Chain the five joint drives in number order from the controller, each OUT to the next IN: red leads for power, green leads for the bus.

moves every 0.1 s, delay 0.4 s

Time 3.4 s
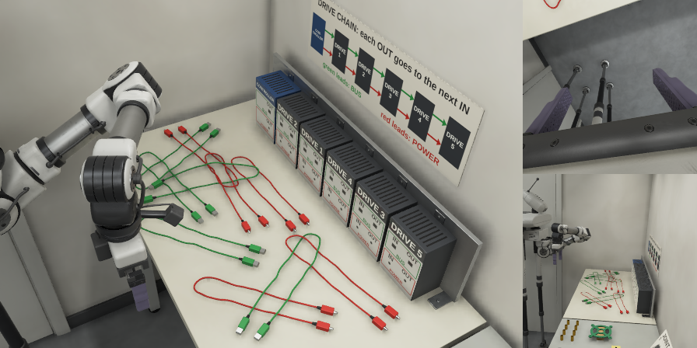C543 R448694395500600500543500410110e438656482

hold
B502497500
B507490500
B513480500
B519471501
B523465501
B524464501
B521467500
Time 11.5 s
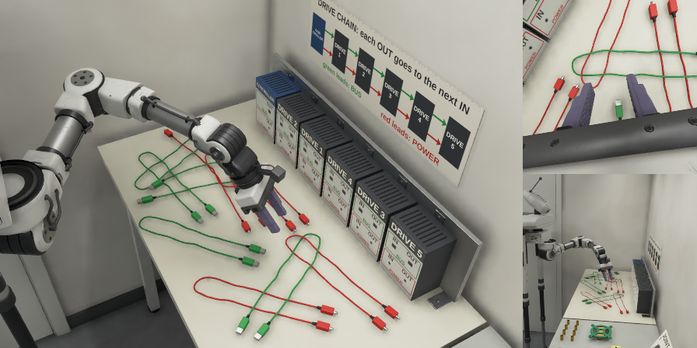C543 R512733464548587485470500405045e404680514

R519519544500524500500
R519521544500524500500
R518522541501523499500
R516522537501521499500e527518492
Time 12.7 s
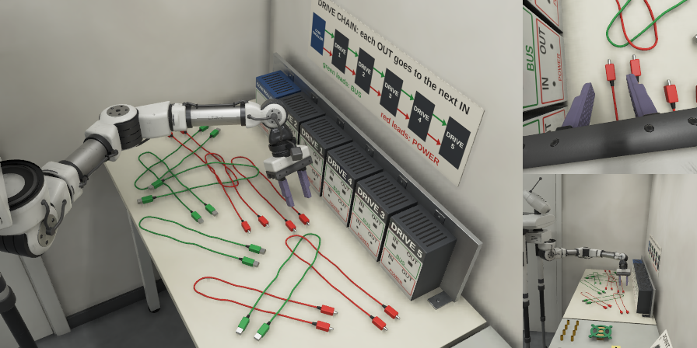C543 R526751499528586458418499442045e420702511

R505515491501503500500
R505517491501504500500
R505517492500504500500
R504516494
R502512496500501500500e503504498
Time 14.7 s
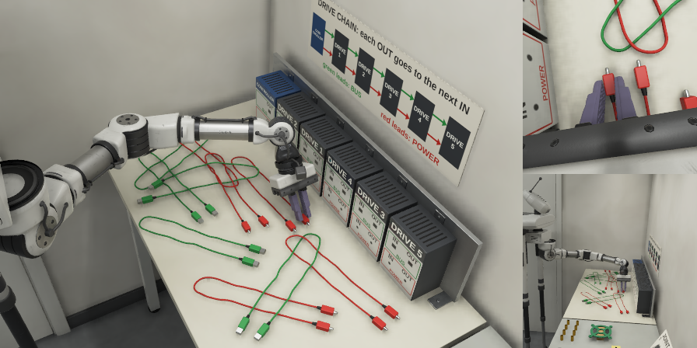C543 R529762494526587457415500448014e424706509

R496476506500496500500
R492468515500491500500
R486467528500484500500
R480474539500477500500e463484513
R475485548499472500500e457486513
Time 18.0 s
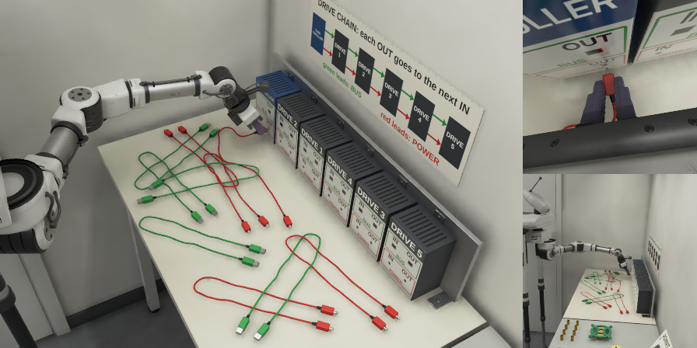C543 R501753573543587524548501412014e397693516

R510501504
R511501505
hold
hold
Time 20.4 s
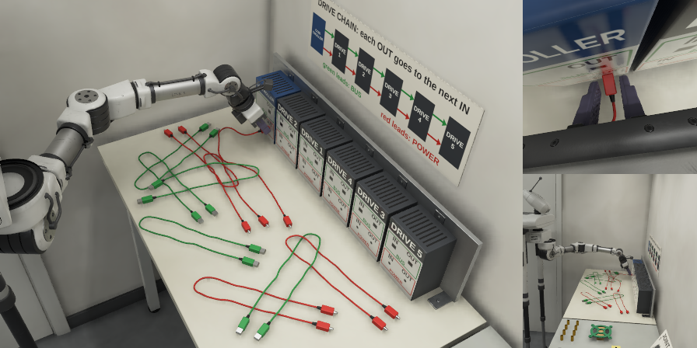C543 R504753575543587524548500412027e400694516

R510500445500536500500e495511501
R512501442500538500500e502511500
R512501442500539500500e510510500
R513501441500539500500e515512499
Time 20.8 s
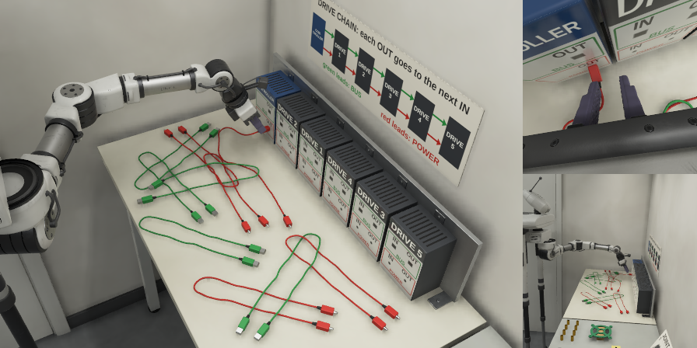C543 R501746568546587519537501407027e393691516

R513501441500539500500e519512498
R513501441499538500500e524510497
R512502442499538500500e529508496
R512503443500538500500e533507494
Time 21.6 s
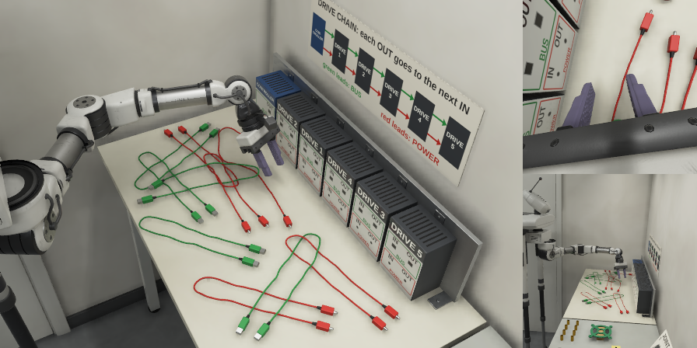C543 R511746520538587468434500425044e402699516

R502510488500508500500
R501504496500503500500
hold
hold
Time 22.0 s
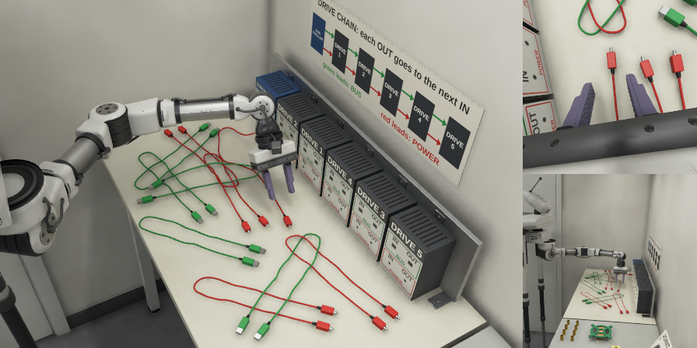C543 R515750500520587454408500460044e414702513

R500500500
R501502498500500500483
R502506495
R504510491
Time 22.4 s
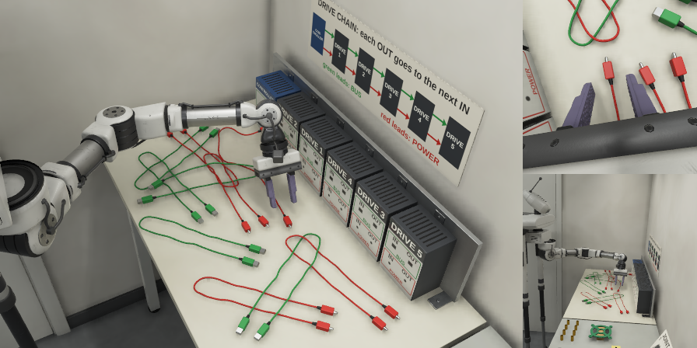C543 R516753497516587453406500467044e417703512

R504513489
R504514489
R503514491
R502512494
R501510497
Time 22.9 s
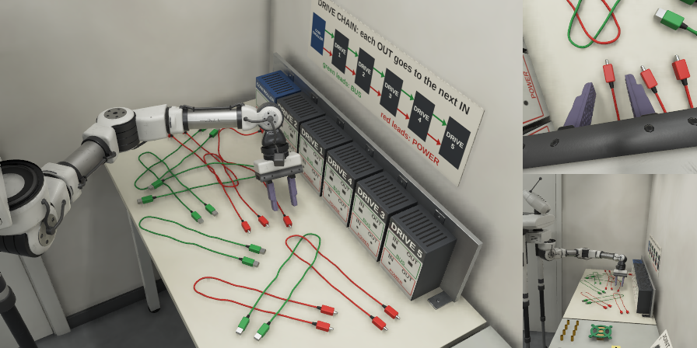C543 R517755496516587453406500467034e418704511

R501506499
hold
hold
hold
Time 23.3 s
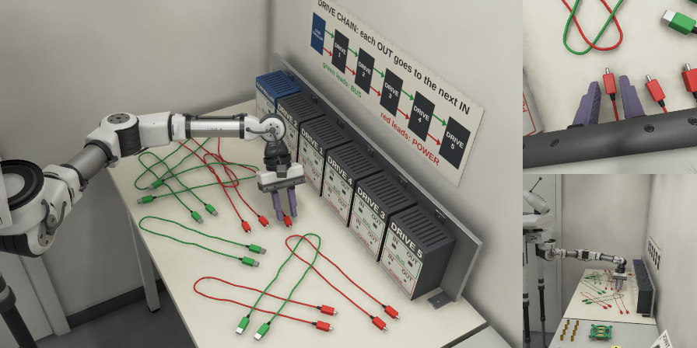C543 R518760492516587453406500467027e419708511

R500500500500500500473
hold
hold
hold
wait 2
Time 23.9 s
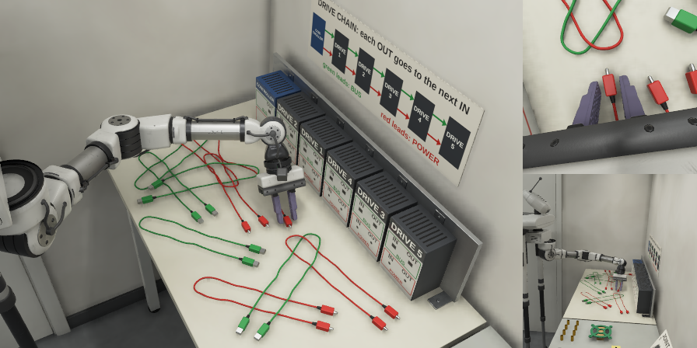C543 R518762492516587453406500467027e419709510

R500495500
R500488500e499490502
R499478503500496500500
R499469507500490500500
R498466512499482500500
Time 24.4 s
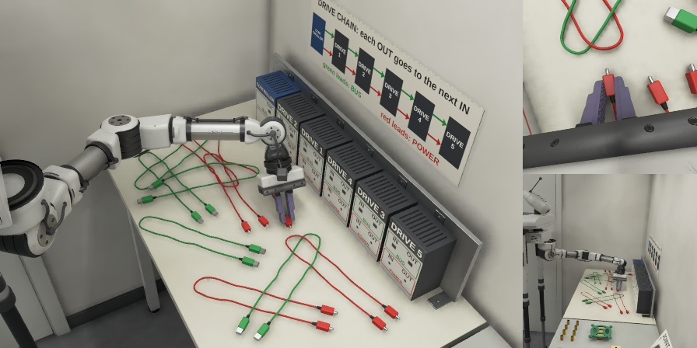C543 R518762492516587453406500467014e419709510

R498473518499473500500e474483509
R497483523499466500500
R497493526500463500500
R497500527500462500500
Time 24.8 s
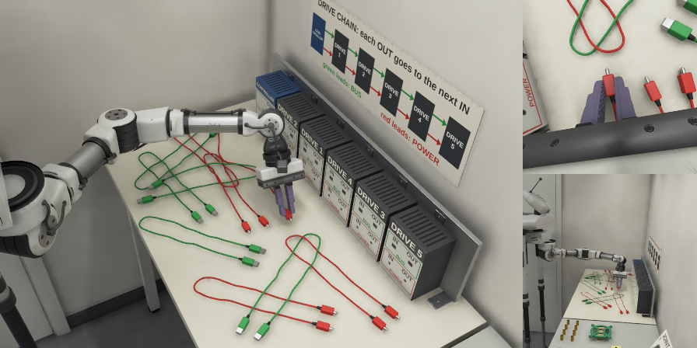C543 R518754493519587454408500462014e417704512

R497502527499461500500e474486505
R497502527499461499500
R497502526500461500500
R497502526500461500500
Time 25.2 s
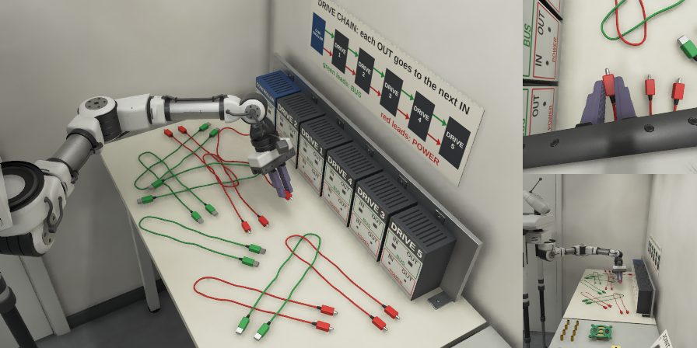C543 R517746501537587466432500426014e406699515

R498502526499460500500e499477499
R498503526499462500500e503482499
R501504524499466500500e512485498
R506507521500473500500e516495498
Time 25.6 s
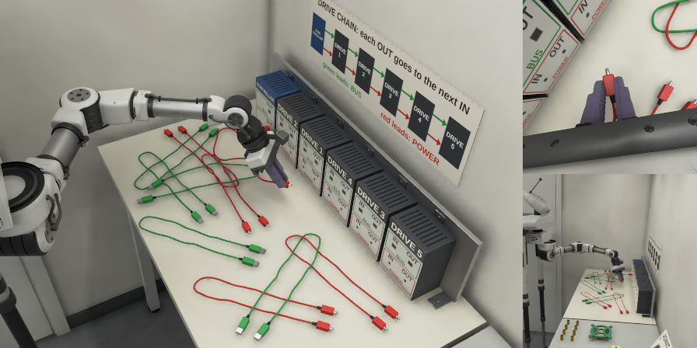C543 R515747512549587490480500402014e397693516

R512510518500482500500e521501497
R515510515500490500500e519507498
R516509511e517508498
R512505506
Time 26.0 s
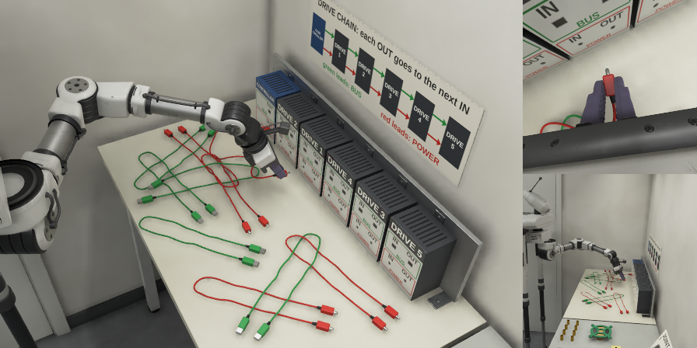C543 R515748522548587515531500405014e398686516

R505504503
hold
hold
R500500500
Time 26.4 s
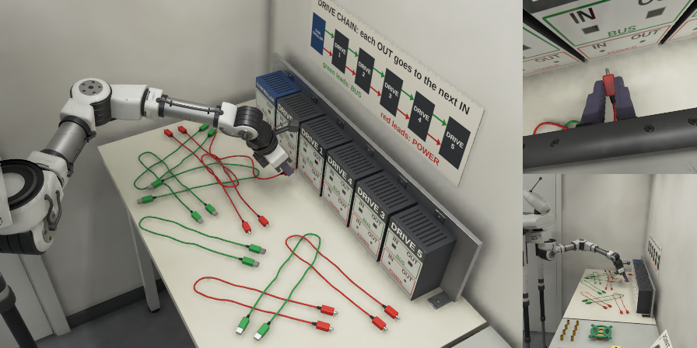C543 R520752529544587524547500412014e405687515

hold
R501500500
R505500503500500502500
R509501506500499503500
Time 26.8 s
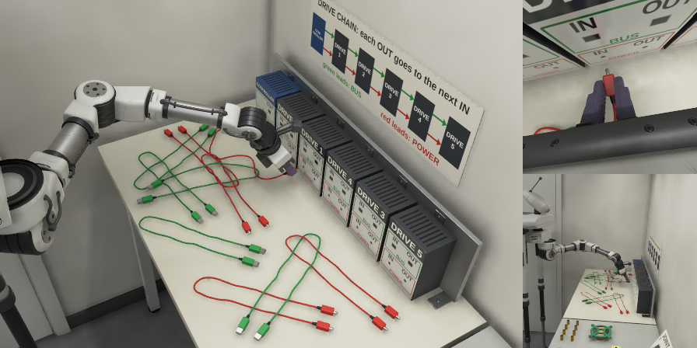C543 R521753529544586524547500412014e407688515

R510501506
R508501504
R506499503
R506500503
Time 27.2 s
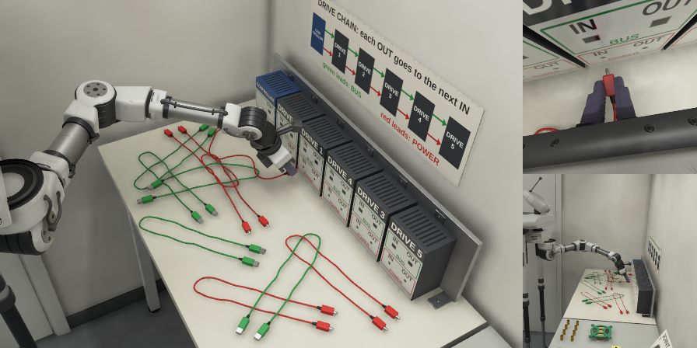C543 R522753530544587524547500412014e408688515

R509501504
R509501504
R510501505
R511501505
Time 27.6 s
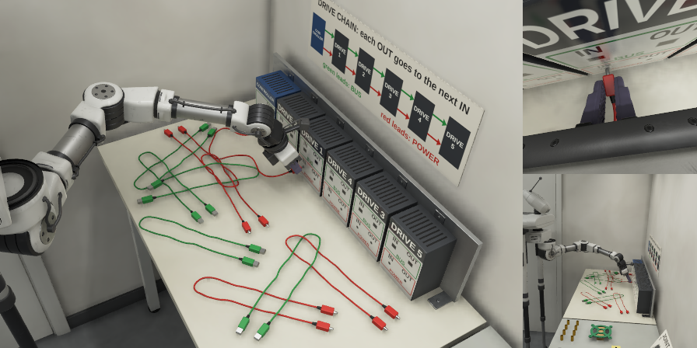C543 R525753532541588524548501412014e412689514

hold
hold
R503501501
R499500499e495495501
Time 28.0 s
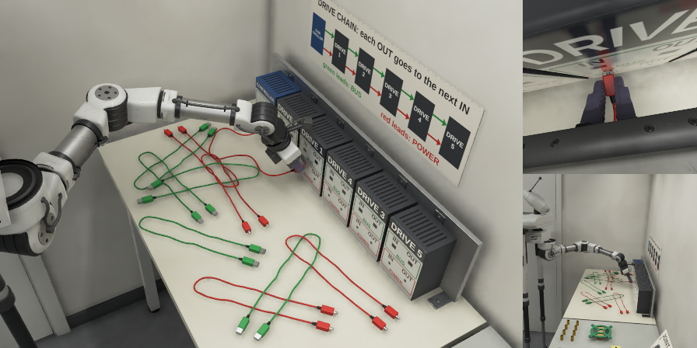C543 R527753533541588524548501412014e414689513

R499500499e495496501
R499500499
hold
hold
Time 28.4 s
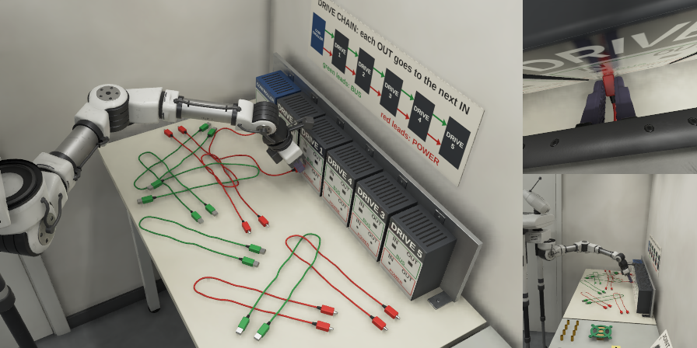C543 R527753533540588524548501412014e415690513

R500500499
R501500500500500500513
hold
hold
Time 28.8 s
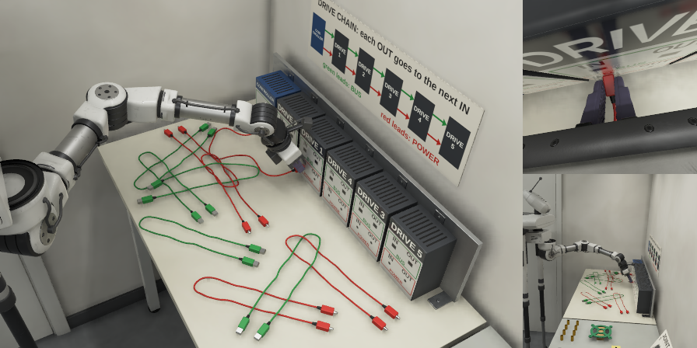C543 R527753533542587524548501412014e414689513

hold
hold
hold
hold
R495493498
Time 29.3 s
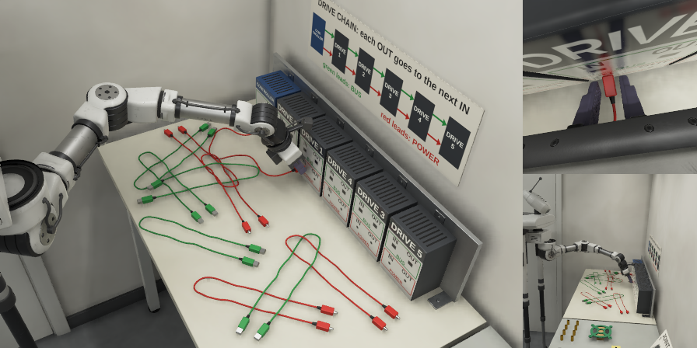C543 R527753533542587524548501412027e414689513

R490487496
R481482500500498500500
R474484506500495500500
R465489518500491500500e470487504
R459494527500488500517e467490504
R455499534499485500500e464492503
R454501536499484500500
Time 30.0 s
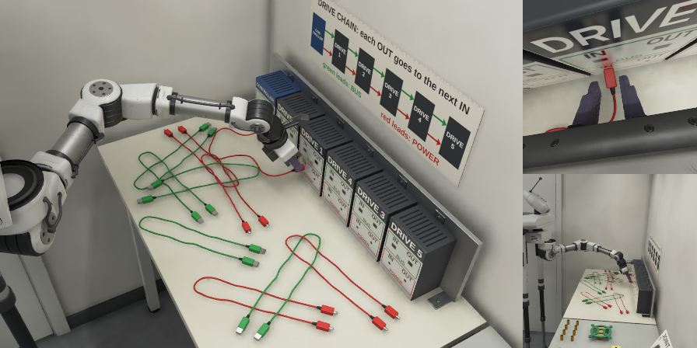C543 R524749532542587525549501413027e410686514

R453502537500484500500
R453501536500484500500e467498500
R453501537500484499500e470497499
R453502537500484500500e472497498
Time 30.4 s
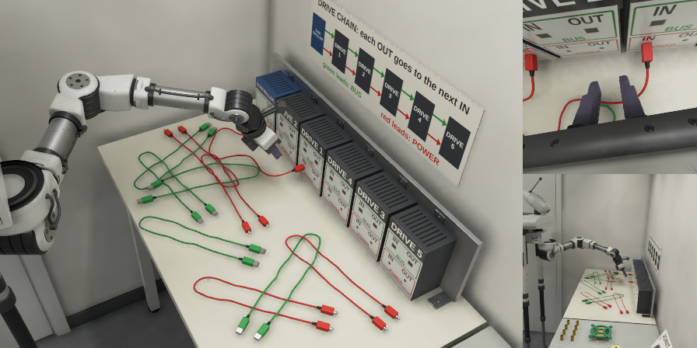C543 R510746539539587530560501420027e397682515

R454503536500485500500e473499497
R456504535500485500500e477500497
R459509532501486500500e479503497
R463513529501487500500e484505498
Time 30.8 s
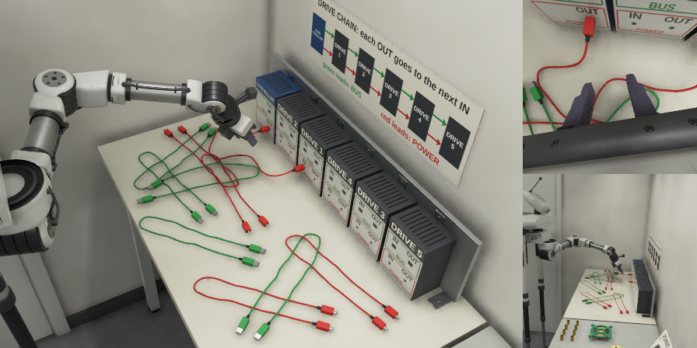C543 R489746555531587539578500437044e384681515

R471515522500490500500e489507499
R479512517500493500500e492506499
R489507509500496500500
R495503504
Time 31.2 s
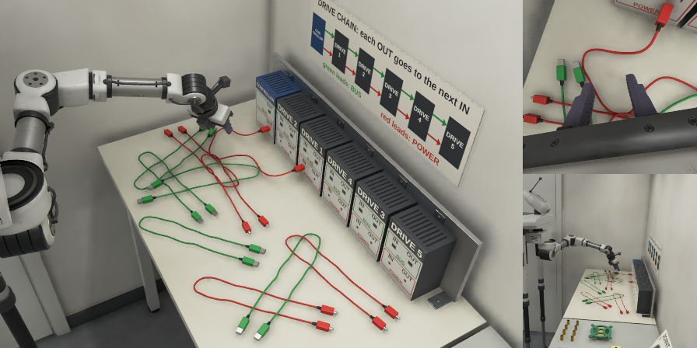C543 R473747568523587544588500453044e374681514

R499500500
hold
hold
R502504505500502500483
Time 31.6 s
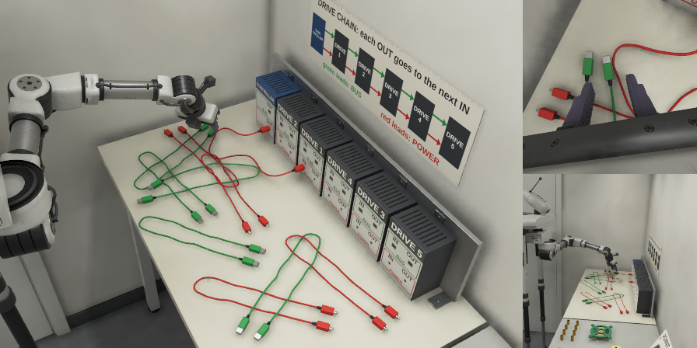C543 R461753576518587547594500465044e370684514

R505509510500503500500
R506512512500504500500
R506511511500504500500
R503506507
R501503503
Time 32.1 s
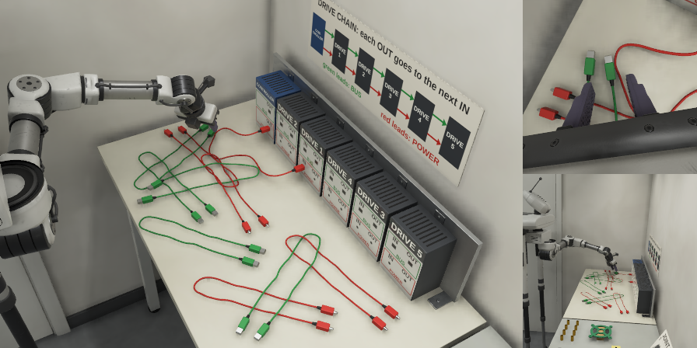C543 R461753577518587547593500464044e370684514

hold
hold
hold
hold
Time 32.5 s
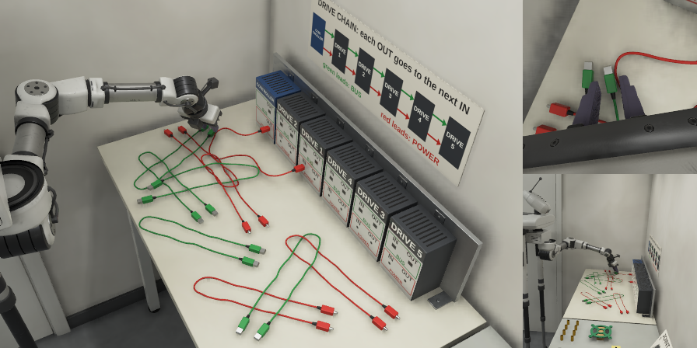C543 R463757581520587545591500460027e373688515

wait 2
R500502500
R500504500
R500506500500501500500
R500506500
R500505500
R500505500
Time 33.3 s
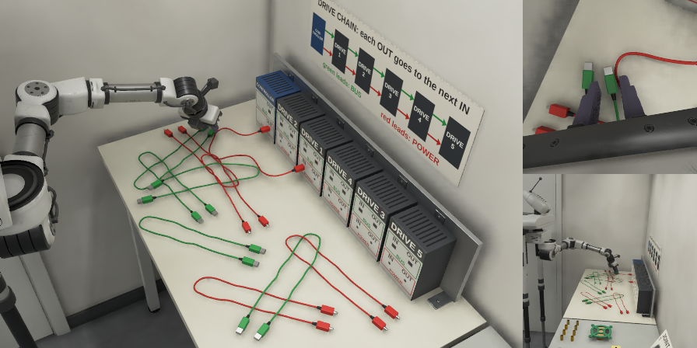C543 R463758581520587546591500460027e373688515

R500505500
R500504500
hold
hold
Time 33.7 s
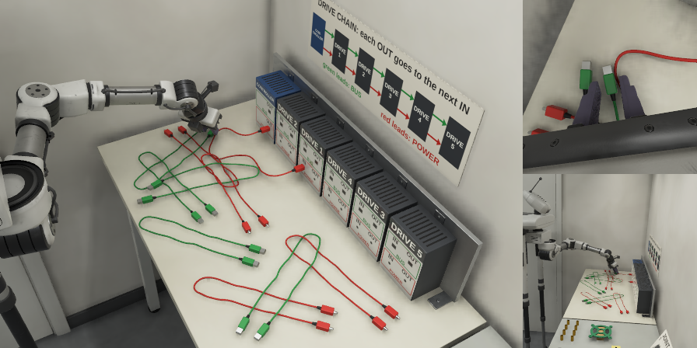C543 R463760581520587545591500459027e373690515

hold
R500500500500500500497
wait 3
R500500500500500500497
hold
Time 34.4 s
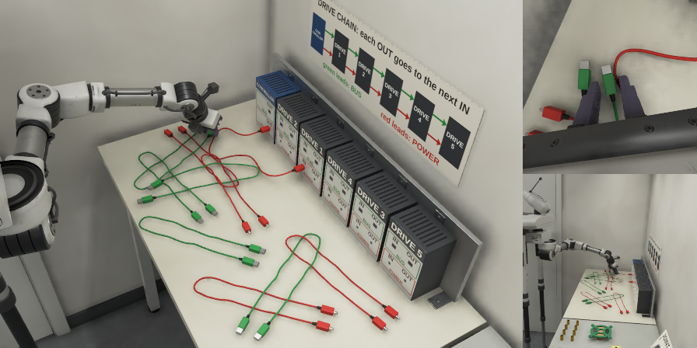C543 R463761581520587545591500459027e373691515

R500500500500500500497
hold
R500500500500500500497
hold
